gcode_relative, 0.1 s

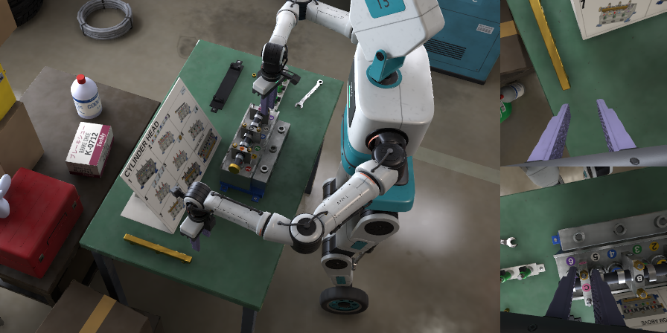R 386 -113 979, 0 0 -100, 56 83 0, 24. L 550 375 921, -1 0 -100, -43 -90 1, 45. Base. Camera 401 1168 2517, 1 -56 -83, -100 -8 4

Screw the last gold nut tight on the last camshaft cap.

T1 G91 G1 X0.0 Y0.0 Z6.0
